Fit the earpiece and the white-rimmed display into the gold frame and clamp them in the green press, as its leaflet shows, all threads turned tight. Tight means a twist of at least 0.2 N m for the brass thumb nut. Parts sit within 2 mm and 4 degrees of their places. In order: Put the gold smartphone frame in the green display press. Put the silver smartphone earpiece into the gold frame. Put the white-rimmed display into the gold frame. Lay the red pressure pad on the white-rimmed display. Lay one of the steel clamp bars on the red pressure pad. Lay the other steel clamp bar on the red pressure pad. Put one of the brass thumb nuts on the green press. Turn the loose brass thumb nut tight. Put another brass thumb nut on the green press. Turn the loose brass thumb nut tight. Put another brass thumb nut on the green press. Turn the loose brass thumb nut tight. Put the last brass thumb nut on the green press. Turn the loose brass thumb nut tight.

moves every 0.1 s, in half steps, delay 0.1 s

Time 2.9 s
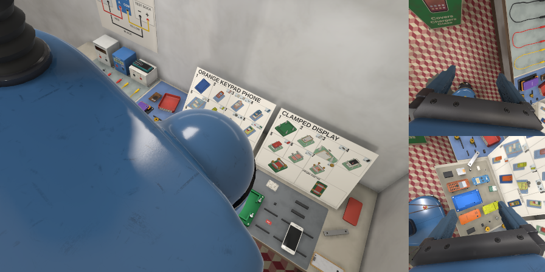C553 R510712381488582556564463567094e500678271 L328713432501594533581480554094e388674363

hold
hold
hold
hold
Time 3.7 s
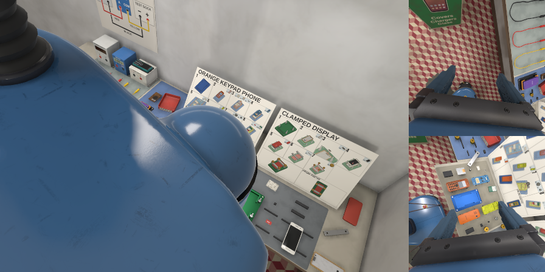C553 R514712379488582556564463568094e499678270 L333712432501594533584481551094e390675362

R594498440494500499495 L602464506507528505500
R602498433492500499500 L615460508509530507500
R604498432491500497491 L617460507510532509500
R605498434489500496500 L615460510512530510500
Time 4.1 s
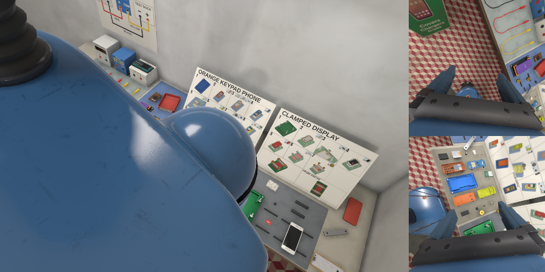C553 R536711365489584552563465569094e492678274 L357703433504592538594484530094e402678354

R603498435487500496487 L613460512513528508500
R603498435486502498500 L615458512515528508500
R604496432485502496496 L615458510515528508500
R606496432485500494500 L615458510515530508500
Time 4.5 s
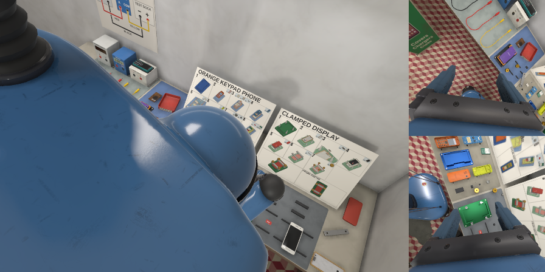C553 R559711350490589545563471572077e498679284 L382694436506588547599489508094e411679345

R606498432485498494497 L615458510517532507500
R604496432483498495500 L617458509517538505500
R604496432483500495497 L619460509515546504500
R604496432483500495500 L621460511515550504500
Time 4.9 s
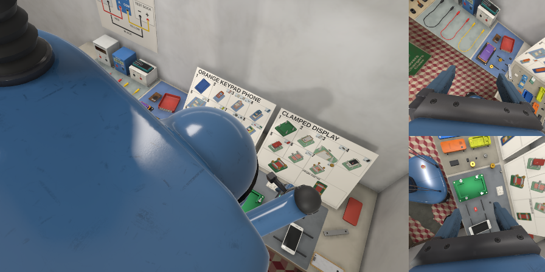C553 R582710334493594535561477576071e513679291 L408685437516583554597496478094e412679340

R604496432481498493500 L619462509514550502500
R606496432481498493500 L607470507512546498500
R606496430481498495500 L588478504510540496500
R606496430481498495500 L561486502506528497500
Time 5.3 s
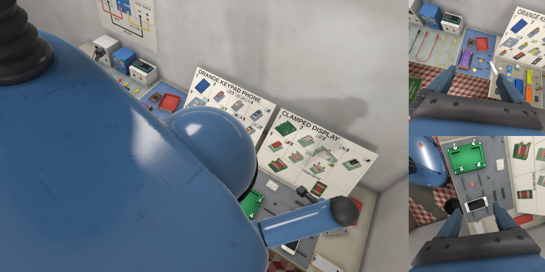C553 R605709319496598522559485579071e532675293 L431678439534578553584500446094e411679343

R604496432481496495497 L535494502504518497500
R604498432481496495497 L514500502
R602498433481496497500 L504502501
R592498440481496497500
